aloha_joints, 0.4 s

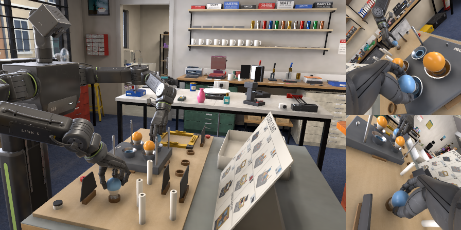R joints 102 70 -117 96 116 -42 -39, 522 -319 69, 0 0 -100, 64 77 0, 38, tips 14 14 105, 21 64 105, 5 65 105, -8 36 47, -18 35 43. L joints 93 24 -102 77 122 -54 -49, 552 8 104, 0 2 -100, 1 100 2, 42, tips 12 -11 105, 21 -66 105, 5 -66 106, -9 -35 47, -18 -35 43. Torso joints 736. Base. Camera 860 -964 476, -23 94 -26, 97 25 3
[1.631, 0.427, -1.772, 1.346, 2.126, -0.948, -0.858, 0.52, 0.012, -0.011, 0.105, 0.021, -0.066, 0.105, 0.005, -0.066, 0.106, -0.009, -0.035, 0.047, -0.018, -0.035, 0.043, 1.775, 1.220, -2.045, 1.669, 2.018, -0.728, -0.681, 0.47, 0.014, 0.014, 0.105, 0.021, 0.064, 0.105, 0.005, 0.065, 0.105, -0.008, 0.036, 0.047, -0.018, 0.035, 0.043, 0.736, 0.000, 0.000, 0.000]

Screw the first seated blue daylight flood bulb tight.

[1.990, 0.383, -2.236, 1.712, 1.492, -0.473, 0.663, 0.57, 0.012, -0.010, 0.104, 0.021, -0.069, 0.105, 0.005, -0.068, 0.106, -0.009, -0.034, 0.052, -0.018, -0.033, 0.047, 1.777, 1.220, -2.045, 1.668, 2.018, -0.731, -0.680, 0.28, 0.014, 0.030, 0.102, 0.020, 0.056, 0.104, 0.005, 0.058, 0.104, -0.008, 0.035, 0.048, -0.018, 0.035, 0.043, 0.735, 0.000, 0.000, 0.000]
